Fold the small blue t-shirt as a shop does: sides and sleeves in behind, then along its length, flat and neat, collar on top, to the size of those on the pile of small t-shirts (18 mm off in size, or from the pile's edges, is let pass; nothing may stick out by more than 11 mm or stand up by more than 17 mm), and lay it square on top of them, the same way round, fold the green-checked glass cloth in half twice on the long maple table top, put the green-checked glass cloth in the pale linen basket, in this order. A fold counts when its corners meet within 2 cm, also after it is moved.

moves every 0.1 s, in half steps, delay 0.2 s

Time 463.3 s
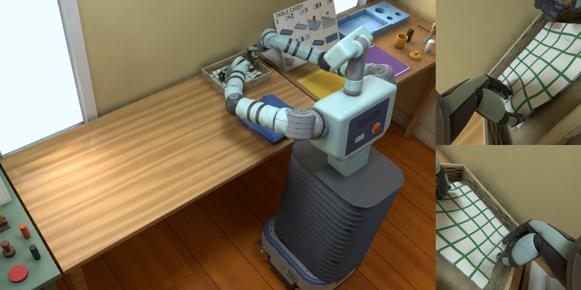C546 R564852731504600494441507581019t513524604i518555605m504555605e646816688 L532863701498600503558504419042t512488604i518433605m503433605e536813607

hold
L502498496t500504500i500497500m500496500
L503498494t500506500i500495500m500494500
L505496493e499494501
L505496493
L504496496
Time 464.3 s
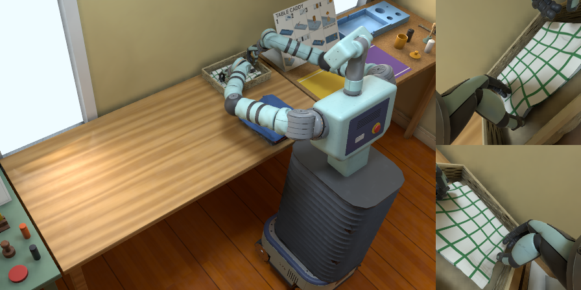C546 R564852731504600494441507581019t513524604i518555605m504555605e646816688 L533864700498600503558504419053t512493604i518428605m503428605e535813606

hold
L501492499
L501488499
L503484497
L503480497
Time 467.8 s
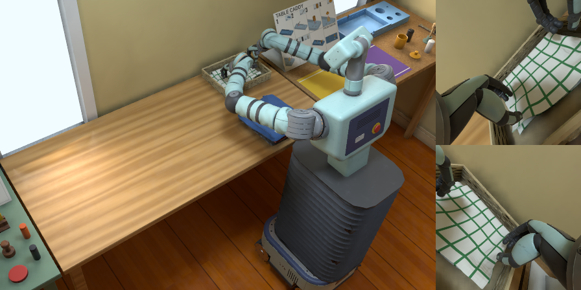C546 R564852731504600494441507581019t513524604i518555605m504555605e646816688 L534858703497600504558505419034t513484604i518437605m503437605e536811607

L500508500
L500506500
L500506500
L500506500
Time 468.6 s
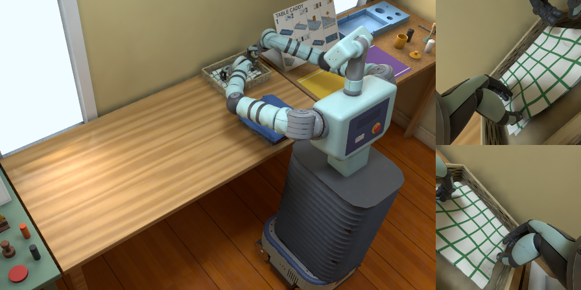C546 R564852731504600494441507581019t513524604i518555605m504555605e646816688 L533863703497600505558506419035t513484604i518437605m503437605e537813608

hold
L502498496
hold
L501500499
L501500499
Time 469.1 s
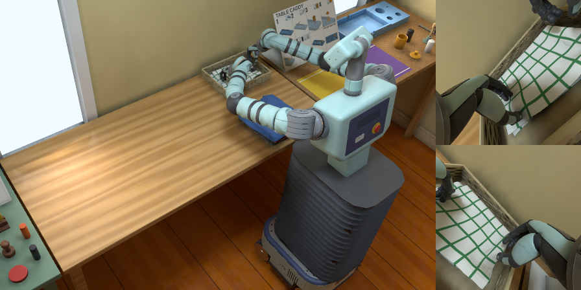C546 R564852731504600494441507581019t513524604i518555605m504555605e646816688 L533863703497600505558506419035t513484604i518437605m503437605e537813608

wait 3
L501498499
L501498499499500499500
Lt500500501
L501500499
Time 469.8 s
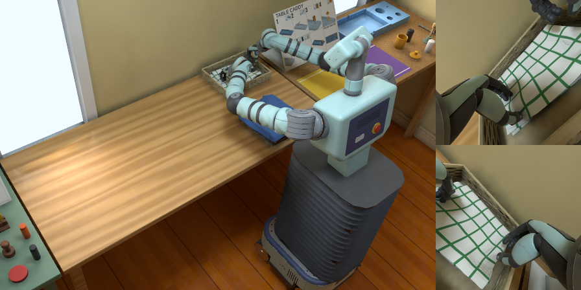C546 R564852731504600494441507581019t513524604i518555605m504555605e646816688 L533864703497600505558506419035t513484604i518437605m503437605e538814608

hold
hold
Lt500501500
Lt500503500i500498500m500498500
L502500496t500507499i500494500m500494500
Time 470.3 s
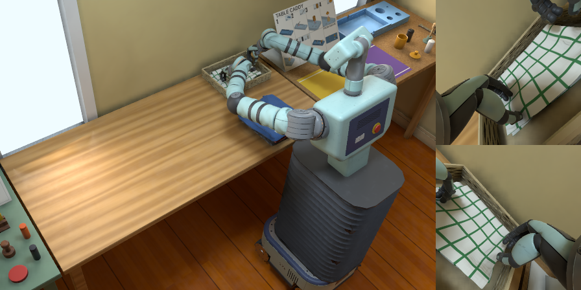C546 R564852731504600494441507581019t513524604i518555605m504555605e646816688 L533864704497600504558505419034t513484605i518437605m503437605e538813608

L503498494t500508499i500495500
L505498493t500508499
Lt500506500
L503498494
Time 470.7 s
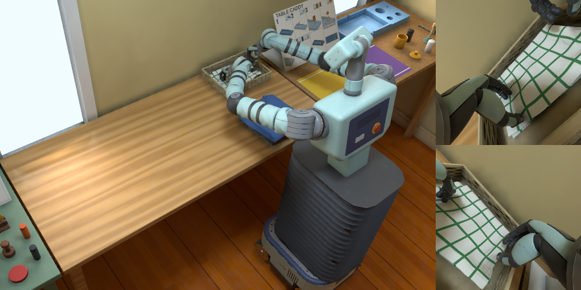C546 R564852731504600494441507581019t513524604i518555605m504555605e646816688 L533864703497600504558505419045t512489604i518432605m503432605e538813608

L503498494
hold
hold
Lt501500500
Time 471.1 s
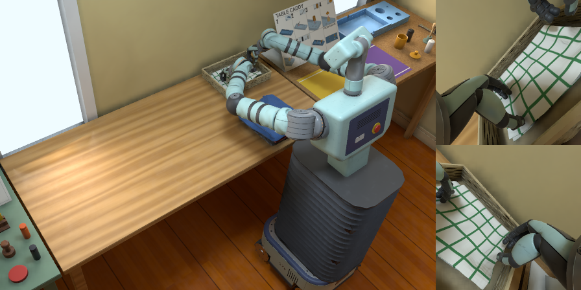C546 R564852731504600494441507581019t513524604i518555605m504555605e646816688 L534864703497600504558505419048t513492604i518432605m503432605e537814607

hold
Lt501500501
Lt501499501
L503496497
L503494497
L501492499500500500500t500498500i500502500m500501500
L501486499t500493499i500505500m500502500
L501480499t500493499i500505500m500503500
L503478497t500501500i500498500m500499500
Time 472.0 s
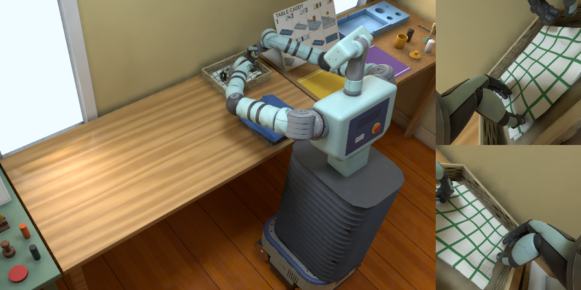C546 R564852731504600494441507581019t513524604i518555605m504555605e646816688 L534863702498600504558504419047t513491605i518432605m503432605e537813607

L503478497501500501500
L502478496
L502480496503500503500
L501478499504500504500
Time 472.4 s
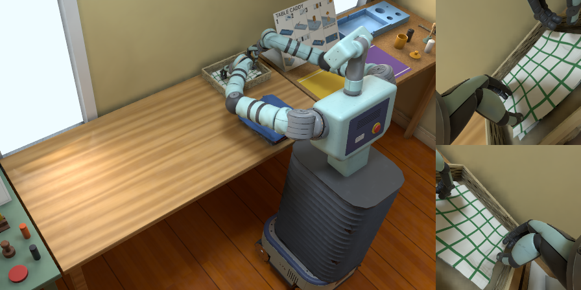C546 R564852731504600494441507581019t513524604i518555605m504555605e646816689 L534860702497600504558505419043t513488605i518433605m503432605e536812607

L501478499
L503480497504500502500
L503480497504500502500e497488500
L500484497
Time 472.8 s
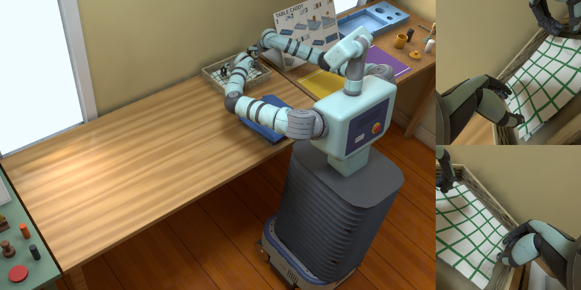C546 R564852731504600494441507581019t513524604i518555605m504555605e646816689 L534856702495600506558508419046t513490605i518432605m503431605e535811607

L503488497501500501500
L503494497
hold
L500496497
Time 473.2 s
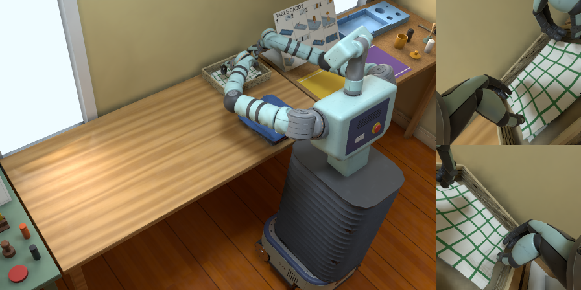C546 R564852731504600494441507581019t513524604i518555605m504555605e646816688 L534853702494599508558510419046t513490605i518432605m503431605e534809606

hold
Rt500496500i500504500m500503500
R506496497500498500500t500491500i500509500m500509500
R507496499501498501500t500489500i500510500m500511500
R509496498503496503500m500508500
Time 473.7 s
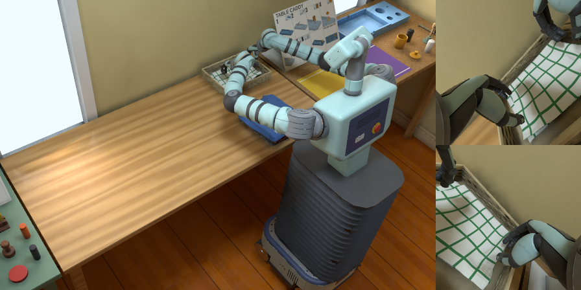C546 R564852731504600494441507581022t513522604i518557605m504557605e646816688 L534853702494599508558510419046t513490605i518432605m503431605e534809606

R513496496503494503500
R514498498503492503500
R514500498503490503500
R514498498504492504500
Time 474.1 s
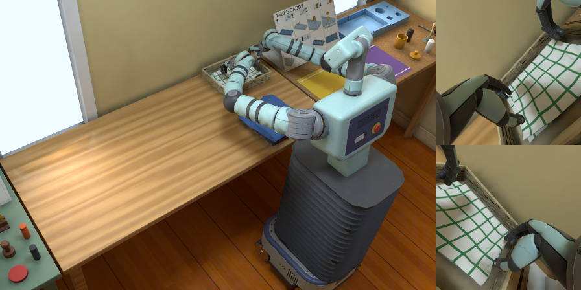C546 R566852731502600496438504578040t513513604i518565605m503566605e649818690 L534853702494599508558510419046t513490605i518432605m503431605e534809606

R513498499506492503500
R513500499504492502500
R511502498503492503500
R510500499504490504500
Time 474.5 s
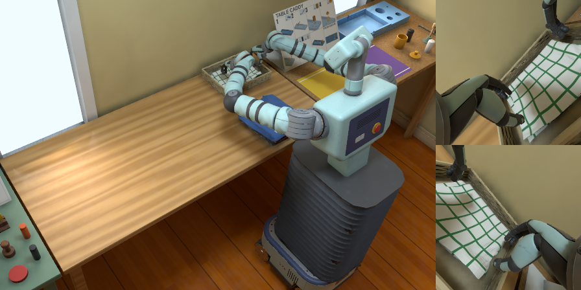C546 R569852731500600500433500574041t513512604i518566605m503566605e654820691 L534853702494599508558510419046t513490605i518432605m503431605e534809606

R510502499504492504500
R510506499503492503500
R507510499503492503500
R504510499
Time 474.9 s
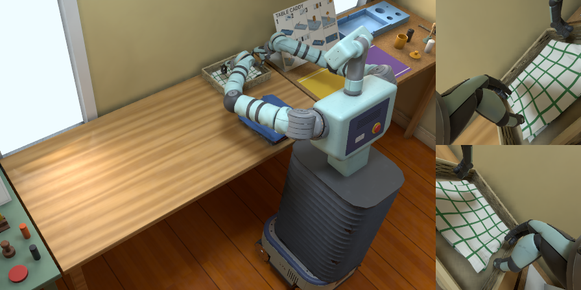C546 R571854731497600503428496570041t513512604i518566605m503566605e659823692 L534853702494599508558510419046t513490605i518432605m503431605e534809606

R504508499501498501500
R503504497500498500500
R501498499
hold
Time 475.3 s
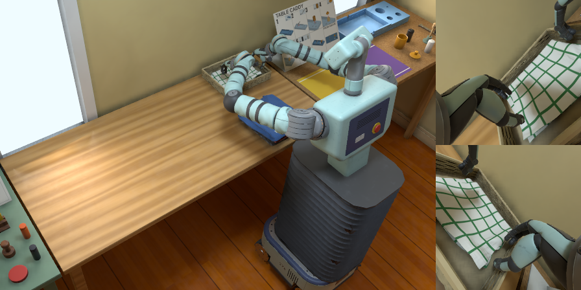C546 R571857731496600504426494567041t513512604i518566605m503566605e661825692 L534853702494599508558510419046t513490605i518432605m503431605e534809606

hold
R502498496
R502500496
R501504499
R501506499
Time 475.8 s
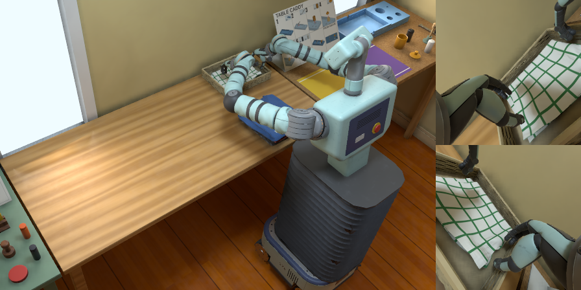C546 R571857731496600503426495567041t513512604i518566605m503566605e661825692 L534853702494599508558510419046t513490605i518432605m503431605e534809606

R502506496
R502508496
R500508497
R500508497
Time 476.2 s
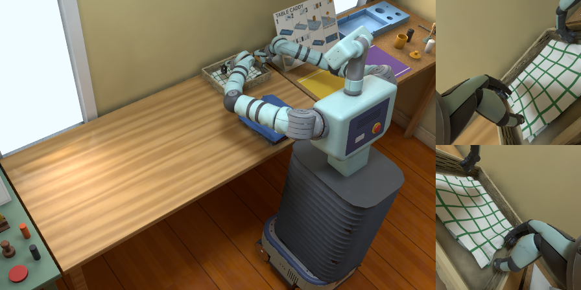C546 R571859731496600503426495567041t513512604i518566605m503566605e661825691 L534853702494599508558510419046t513490605i518432605m503431605e534809606

R500508497
R500508497
R502506496
R502504496
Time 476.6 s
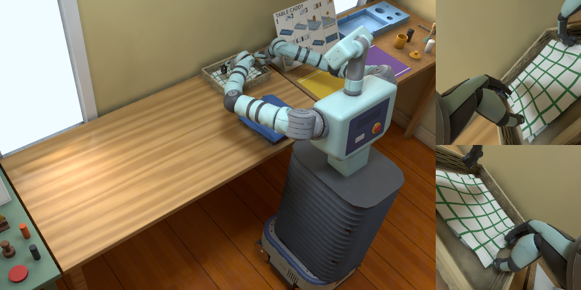C546 R571861731496600503426495567041t513512604i518566605m503566605e660826691 L534853702494599508558510419046t513490605i518432605m503431605e534809606

R500504497
R500502497
hold
hold
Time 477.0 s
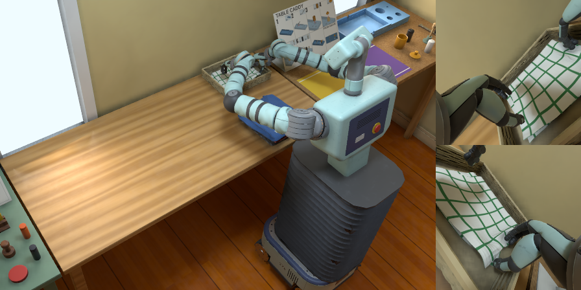C546 R571863731496600503426495567041t513512604i518566605m503566605e660827690 L534853702494599508558510419046t513490605i518432605m503431605e534809606

R501498499
hold
R500500497
hold
R503498497
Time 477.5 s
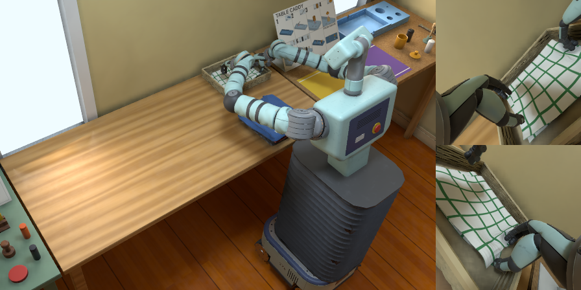C546 R571864731496600503426495567041t513512604i518566605m503566605e660827690 L534853702494599508558510419046t513490605i518432605m503431605e534809606

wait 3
R501498499
hold
R500498497
hold
